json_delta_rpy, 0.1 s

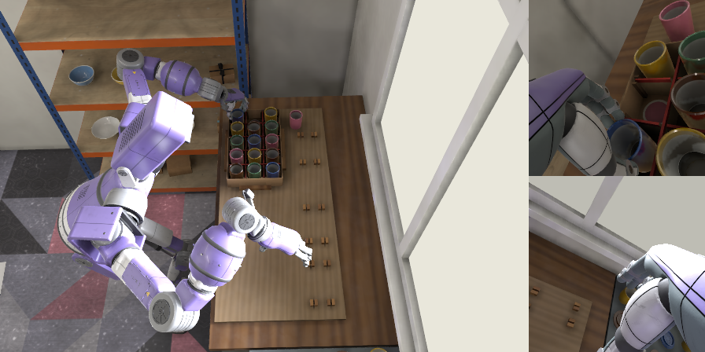R 555 -174 357, 0 0 -100, 100 0 0, 96, tips 15 -12 123, 21 106 124, 4 106 125, -13 107 122. L 273 528 89, 0 0 -100, -60 -80 0, 49, tips 15 -13 124, 24 -78 125, 7 -77 126, -10 -43 55. Base. Camera 609 -710 1506, -10 55 -83, 99 16 -2

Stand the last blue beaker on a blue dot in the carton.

{"left": {"position": {"x": 3.3, "y": 0.7, "z": 3.6}, "rotation": {"roll": 0.0, "pitch": 0.0, "yaw": 3.0}, "grip": 0.63, "thumb": {"thumb_x": 0.0, "thumb_y": 6.3, "thumb_z": 0.0}, "index": {"index_x": 0.0, "index_y": -5.6, "index_z": 0.0}, "middle": {"middle_x": 0.0, "middle_y": -6.8, "middle_z": 0.0}, "ring": {"ring_x": 0.0, "ring_y": 0.8, "ring_z": 3.7}}}
